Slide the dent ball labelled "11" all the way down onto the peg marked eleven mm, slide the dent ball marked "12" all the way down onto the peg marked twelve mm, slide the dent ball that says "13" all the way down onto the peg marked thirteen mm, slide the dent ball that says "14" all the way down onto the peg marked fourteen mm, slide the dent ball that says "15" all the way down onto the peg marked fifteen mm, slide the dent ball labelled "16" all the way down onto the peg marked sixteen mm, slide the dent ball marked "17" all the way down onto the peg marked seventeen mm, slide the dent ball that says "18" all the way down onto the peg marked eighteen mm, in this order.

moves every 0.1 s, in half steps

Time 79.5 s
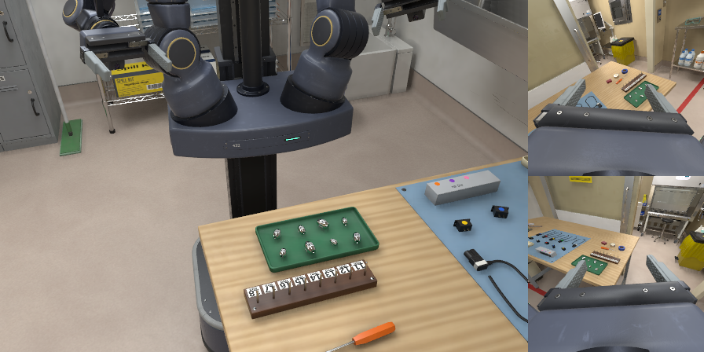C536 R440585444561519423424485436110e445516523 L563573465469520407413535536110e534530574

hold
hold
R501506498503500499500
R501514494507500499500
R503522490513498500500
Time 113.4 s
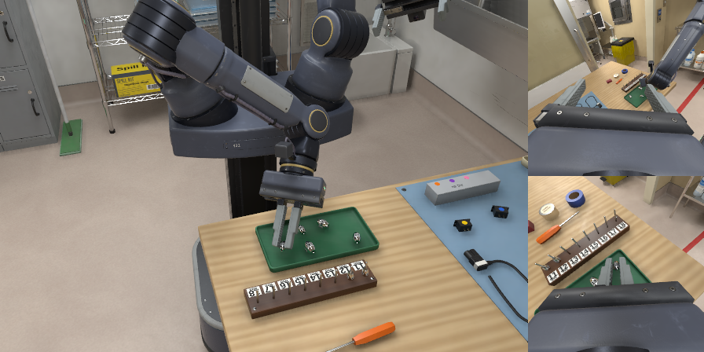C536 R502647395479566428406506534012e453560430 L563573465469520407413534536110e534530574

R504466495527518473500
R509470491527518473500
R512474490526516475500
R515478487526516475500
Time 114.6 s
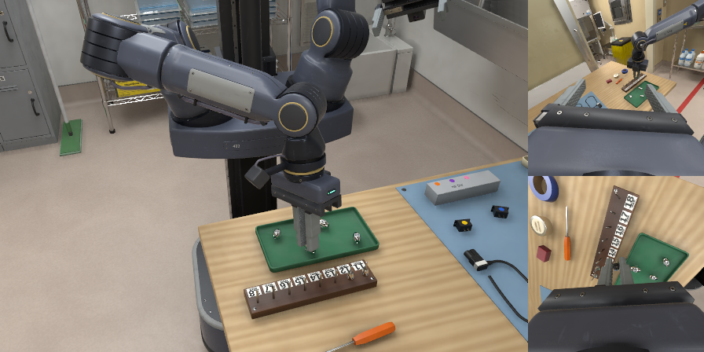C536 R513638385508598480436521574012e437568426 L563573465469520407413534536110e534531574

R525502481524518474500
R524502483526516475500
R521504484526516475500
R521506484526518475500
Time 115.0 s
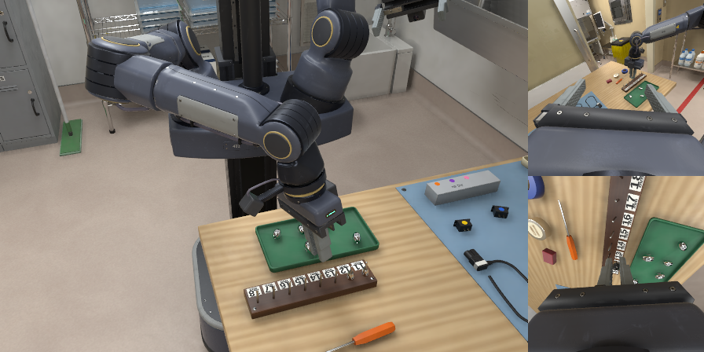C536 R518639381525597496450516585012e437576424 L563573465469520407413534536110e534531574

R519506485526518475500
R517506488526518475500
R512506493524518474500
R511506496523516476500
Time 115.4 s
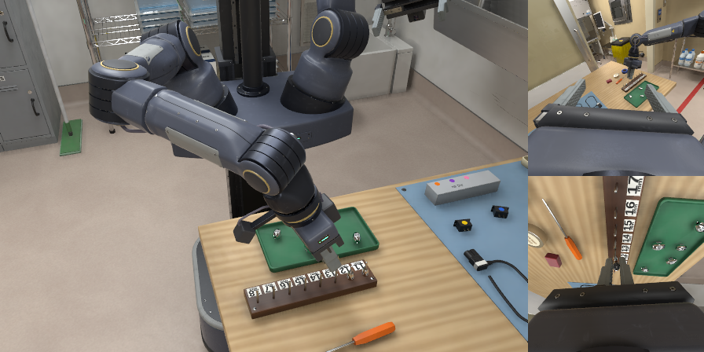C536 R522641379542590508463508593012e435585422 L563573465469520407413534536110e534531574

R505504498521514479500
R504502502516510486500
R500500500509508491500
hold
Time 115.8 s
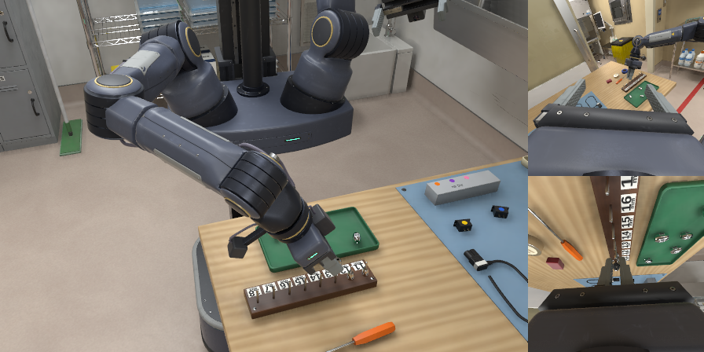C536 R523641378553584515472501596012e433590421 L563573465469520407413534536110e534531574

R499500502501500498500
hold
hold
R499500502
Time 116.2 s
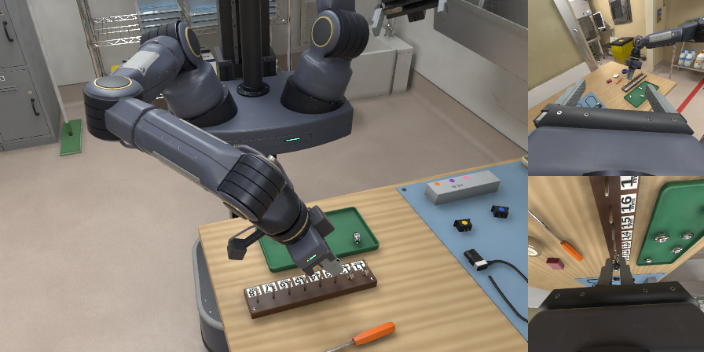C536 R523642378554583515472501596012e433590421 L563573465469520407413534536110e534531574

R498504504
R498508504
R499508502
R499508502
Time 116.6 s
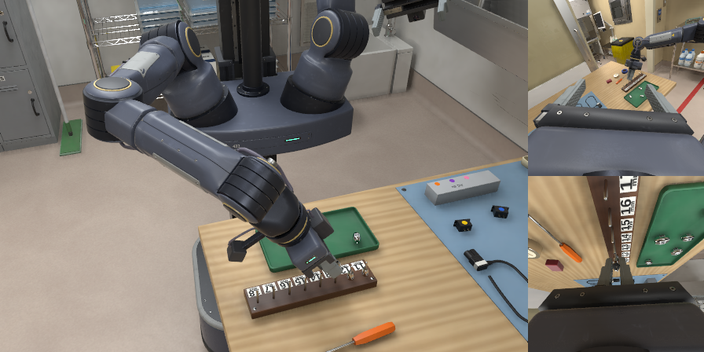C536 R523643378553583515472501596012e433591421 L563573465469520407413534536110e534531574

R499508502
hold
hold
hold
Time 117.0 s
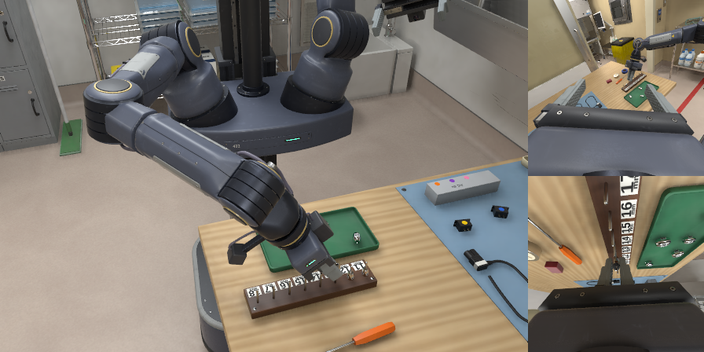C536 R523644378554583515472501596012e433592421 L563573465469520407413534536110e534531574

R499506502501500503500
R499512502499500506500
R499518502495500515500
R497516501492500525500
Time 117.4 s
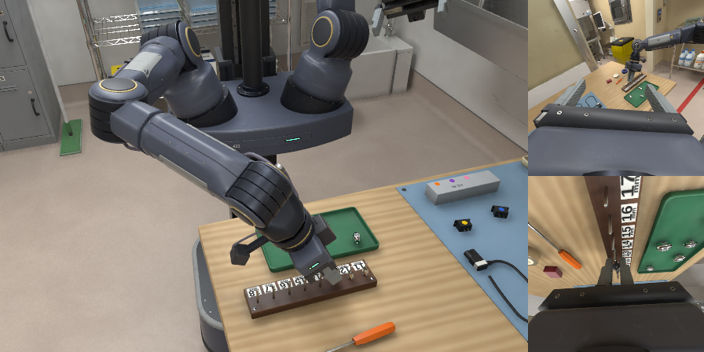C536 R523647378547587514472500596012e435591421 L563573465469520407413534536110e534531574

R497516501490500529500
R497514501492500525500
R499512502494500517500
R499510502497500512500
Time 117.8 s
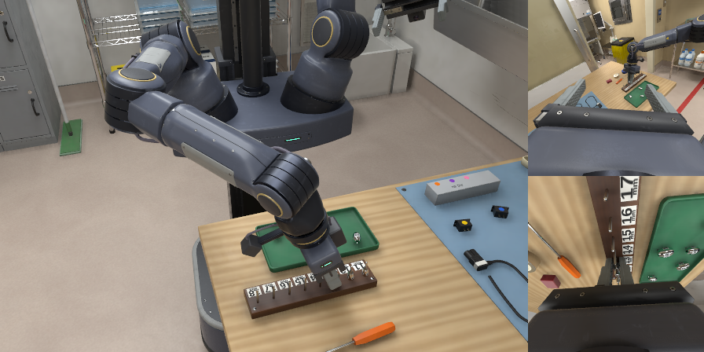C536 R523650378533594509472500596012e442587421 L563573465469520407413534536110e534531574

hold
hold
R499500502500500500514
hold
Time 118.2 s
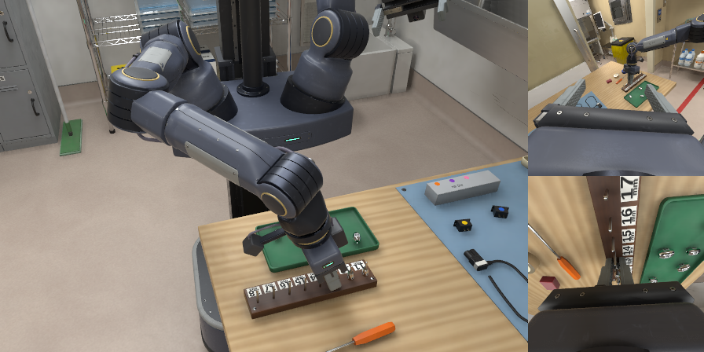C536 R523651378531595509472500596012e443587421 L563573465469520407413534536110e534531574

hold
hold
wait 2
R499490502495496502500
R499478502489490504500
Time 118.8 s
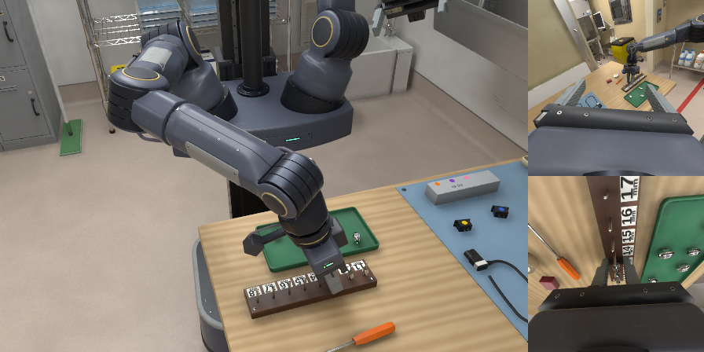C536 R522651378530595508471501596026e443586421 L563573465469520407413534536110e534531574

R499464502482482509500
R497460501476476513500
R499460502473472514500
R498466504473472514500
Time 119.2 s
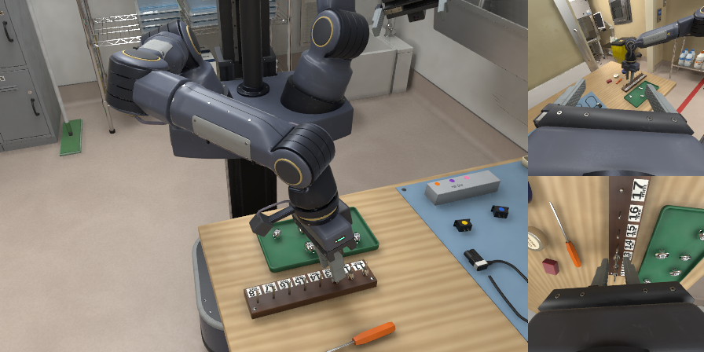C536 R522643378522597498456512589026e444579423 L563573465469520407413534536110e534531574

R496472507473472514500
R494478513473472514500
R493486519474472512500
R492492525474472512500e485474508
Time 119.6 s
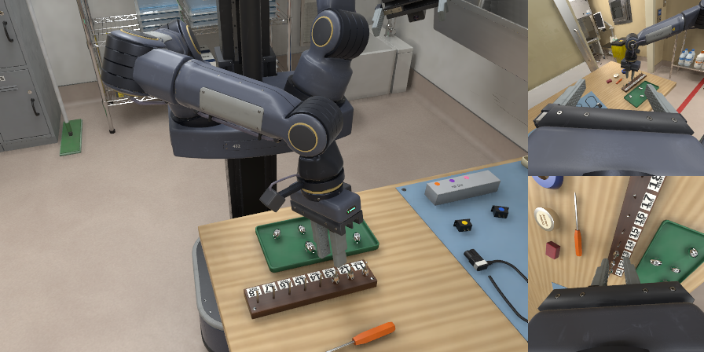C536 R522639380515597483437523575026e443572425 L563573465469520407413534536110e534531574

R489496528473472514500e482474509
R487498531473472514500
R488498534473472514500
R486496538473474514500
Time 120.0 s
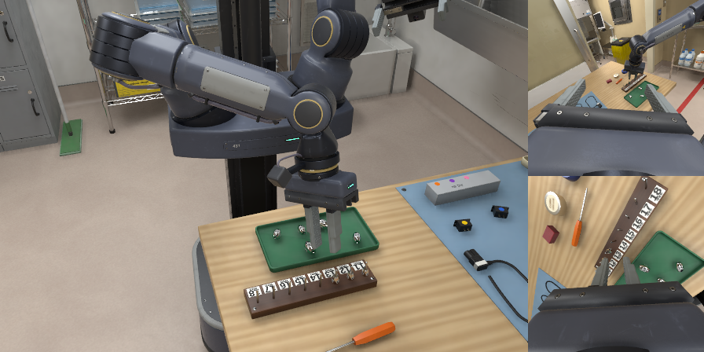C536 R520639386510594467422528555026e440565427 L563573465469520407413534536110e534531574

R485496539473472514500
R487496540474472512500
R487500540474472512500
R487502540474474512500
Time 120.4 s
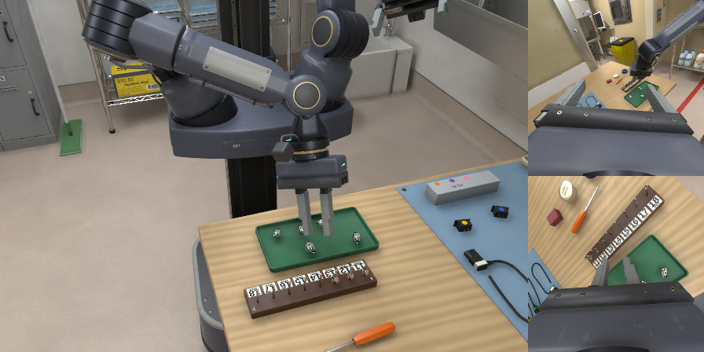C536 R517638394510587451410529533026e439558431 L563573465469520407413534536110e534531574

R484506541473474514500
R487510540475472515500
R488514539473472514500e510494503
R489516537473472514500e512502499
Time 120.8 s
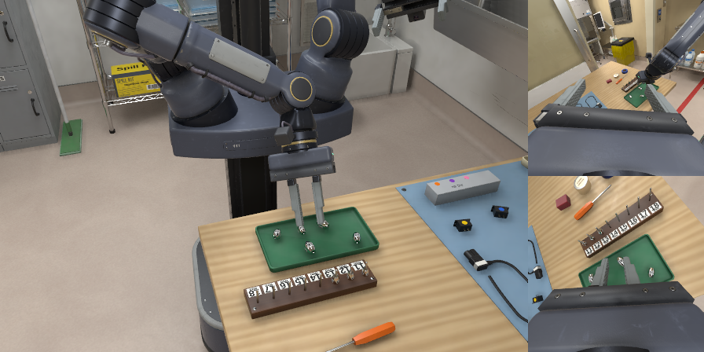C536 R515640402513577438403523509026e440555433 L563573465469520407413534536110e534530574

R489518532473472514500
R490518531473472514500
R492518525473472514500
R494518522473474514500
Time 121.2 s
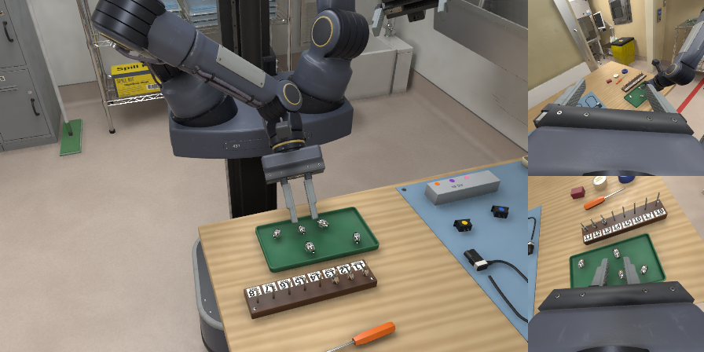C536 R513644408519566427402513486026e444556432 L563573465469520407413534536110e534531574

R497516516476476513500
R498512513477476511500
R497506505485484508500
R496504503491490505500
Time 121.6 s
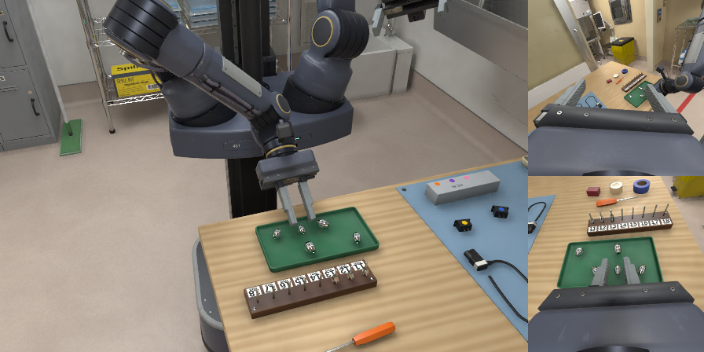C536 R512647410526556422405502469026e448559431 L563573465469520407413534536110e534531574

hold
R499500502
hold
hold
R500508500497498501500
